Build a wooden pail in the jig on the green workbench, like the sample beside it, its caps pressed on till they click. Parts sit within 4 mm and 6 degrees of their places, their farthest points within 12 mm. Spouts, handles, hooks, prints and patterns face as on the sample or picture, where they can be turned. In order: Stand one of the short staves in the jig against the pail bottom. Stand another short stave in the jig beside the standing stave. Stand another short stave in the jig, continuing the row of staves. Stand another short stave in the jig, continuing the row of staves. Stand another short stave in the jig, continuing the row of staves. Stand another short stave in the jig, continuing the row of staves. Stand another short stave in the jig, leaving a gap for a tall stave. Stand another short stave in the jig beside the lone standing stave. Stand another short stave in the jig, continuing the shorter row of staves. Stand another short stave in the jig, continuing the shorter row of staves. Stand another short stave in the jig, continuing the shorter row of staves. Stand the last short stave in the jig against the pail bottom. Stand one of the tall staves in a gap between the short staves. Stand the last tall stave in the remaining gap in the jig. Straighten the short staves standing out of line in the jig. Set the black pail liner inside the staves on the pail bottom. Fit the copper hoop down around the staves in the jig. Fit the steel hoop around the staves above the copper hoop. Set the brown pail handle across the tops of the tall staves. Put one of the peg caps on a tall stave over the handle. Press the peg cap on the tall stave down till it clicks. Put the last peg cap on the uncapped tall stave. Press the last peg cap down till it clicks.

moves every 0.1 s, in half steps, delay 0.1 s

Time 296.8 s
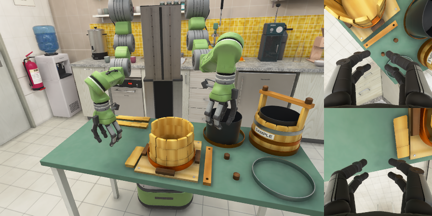C525 R441614414499600500591501457048t518468646i518532646m482532646r482468647e444553492 L549583393500600500579500561034t519525647i518475647m482475647r482525647e546542467

R598528519500474498500e529516510
R573536515500482498500
R545544510500490498500
R519546504500494498500
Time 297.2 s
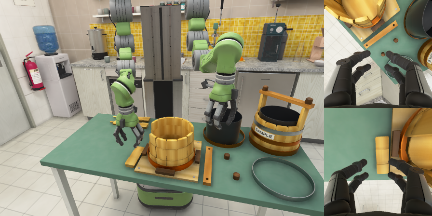C525 R461620418499600500597501474048t518468646i518532646m482532646r482468647e451556495 L549583393500600500579500561034t519525647i518475647m482475647r482525647e546542467

R503546503
R498528502
hold
hold
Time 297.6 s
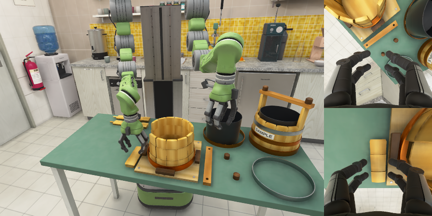C525 R464629419500600500597500477048t518468646i518532646m482532646r482468647e451557494 L549583393500600500579500561034t519525647i518475647m482475647r482525647e546542467

R498498502
hold
hold
R498500500
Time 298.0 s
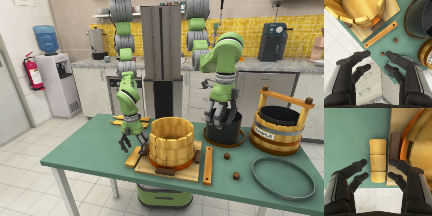C525 R464629418500600500597500477048t518468646i518532646m482532646r482468647e451557495 L549583393500600500579500561034t519525647i518475647m482475647r482525647e546542467

hold
R498498500
hold
R498498502
hold
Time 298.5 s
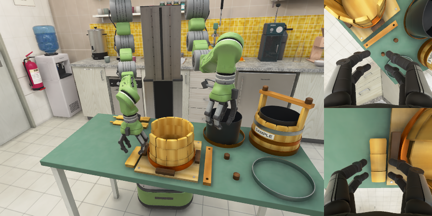C525 R464629418500600500597500477048t518468646i518532646m482532646r482468647e451557494 L549583393500600500579500561034t519525647i518475647m482475647r482525647e546542467

R495508505
R485522507500502500500
R483530508
R491524504500502500500
R491516506
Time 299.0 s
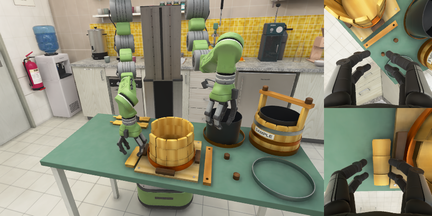C525 R461633419500600500597500476048t518468646i518532646m482532646r482468647e451558495 L549583393500600500579500561034t519525647i518475647m482475647r482525647e546542467

R483508508i500502501
R475504510i500503501
R472504510500500502500
R474502510i500502501
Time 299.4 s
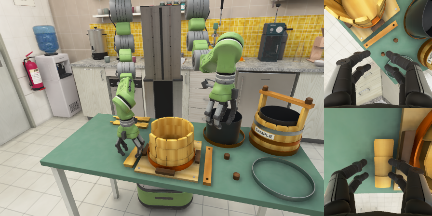C525 R459635420501600500597499476048t518468646i518532646m482533646r482468647e449559496 L549583393500600500579500561034t519525647i518475647m482475647r482525647e546542467

R481498508
R495490505
R512480499
R518478498i500499500
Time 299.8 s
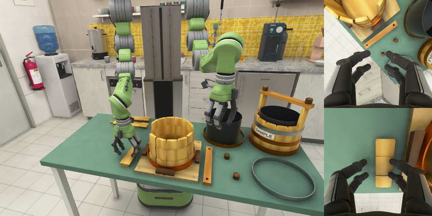C525 R455634421500600500597500475050t518468646i518534647m482533646r482468647e448559497 L549583393500600500579500561034t519525647i518475647m482475647r482525647e546542467

R512486499
hold
hold
hold
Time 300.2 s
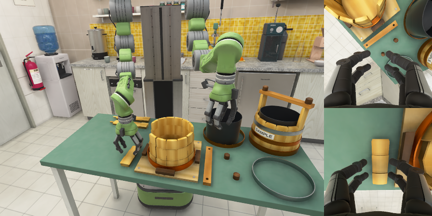C525 R458631420500600500597500476049t518468646i518533647m482533646r482468647e449558497 L549583393500600500579500561034t519525647i518475647m482475647r482525647e546542467

R497514503500504500500
R495524503500506500500
R493522506
R492510502
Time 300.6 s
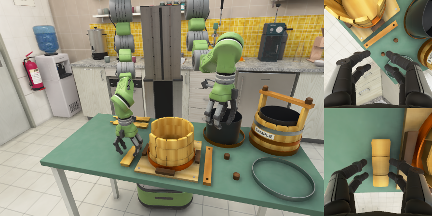C525 R457634421500600501596500473049t518468646i518533647m482533646r482468647e449559496 L549583393500600500579500561034t519525647i518475647m482475647r482525647e546542467

R491502504
R491496506
R499484504
R508474498
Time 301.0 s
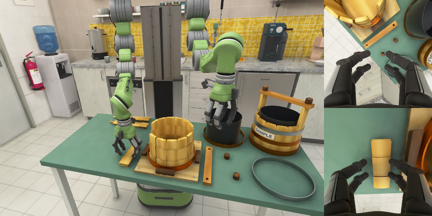C525 R456635421500600500596500473049t518468646i518533647m482533646r482468647e449559497 L549583393500600500579500561034t519525647i518475647m482475647r482525647e546542467

R508480498
R504492501
hold
hold
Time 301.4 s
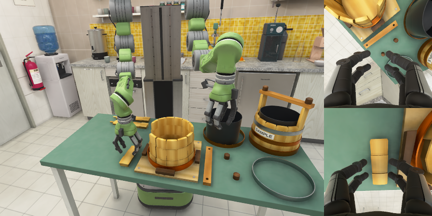C525 R457632420500600500596500473049t518468646i518533647m482533646r482468647e449558497 L549583393500600500579500561034t519525647i518475647m482475647r482525647e546542467

R502510502
R504524501500498498500
R505530503
R502526502
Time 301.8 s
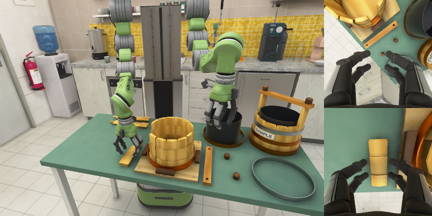C525 R457634420500600500596500474049t518468646i518533647m482533646r482468647e449559496 L549583393500600500579500561034t519525647i518475647m482475647r482525647e546542467

R500516502498500500500
hold
hold
hold
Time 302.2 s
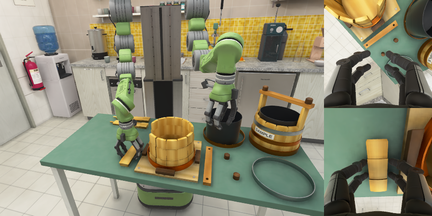C525 R458638420500600500597500474049t518468646i518533647m482533646r482468647e449559496 L549583393500600500579500561034t519525647i518475647m482475647r482525647e546542467

hold
Rt500504500i500495500m500495500r500505500
hold
Rt500504500i500495500r500505500
Rt500504500i500495500m500495500r500505500
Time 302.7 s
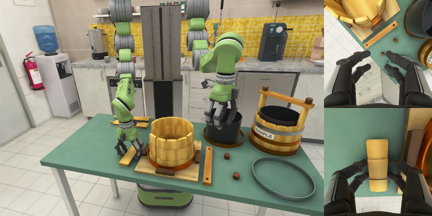C525 R458638420500600500597500474043t518471646i518530647m482530646r482471647e449559496 L549583393500600500579500561034t519525647i518475647m482475647r482525647e546542467

Rt500501500i500497499m500498499r500502499
Rt500504499i500492498m500493498r500507498
Rt500507498i500487496m500488497r500512496
Rt500509498i500486497m500487497r500514497
R498488502i500487497r500514497 L492498512498500502500
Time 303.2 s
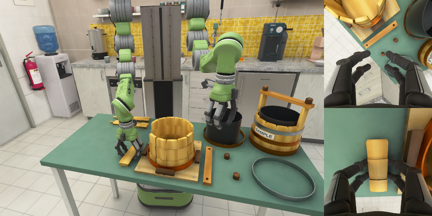C525 R458638420500600500597500474039t518472646i518528646m482528646r482472646e449559496 L549583393500600500579500561034t519525647i518475647m482475647r482525647e546542467

R498470502 L477500528495500505500
R501448504502500498500 L456502551493500508500
R504428507503502497500 L437502575490498510500
R507428515508508490500 L424504591487498515500
